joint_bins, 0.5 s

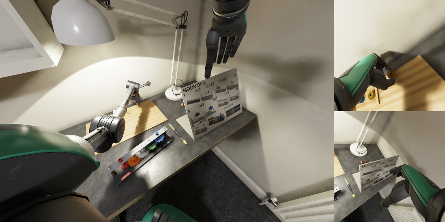R joints 123 10 -85 88 -101 93 -103, 489 85 424, 0 0 -100, 100 0 0, 96, tips 15 -12 123, 21 106 124, 4 106 125, -13 107 122, -28 104 102. L joints 51 27 9 43 -9 -62 39, 607 584 40, -1 -1 -100, -52 -85 1, 12, tips 15 -28 124, 15 -65 125, 6 -45 63, -10 -43 56, -22 -42 51. Torso joints 242. Base. Camera 132 41 560, 63 38 -68, 47 -88 -6

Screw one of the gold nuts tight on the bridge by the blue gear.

128 128 128 128 128 128 128 255 128 128 128 128 128 128 128 128 128 128 128 128 128 128 128 89 124 139 229 147 71 105 0 128 128 128 128 128 128 128 128 128 128 128 128 128 128 128 128 128 128 128
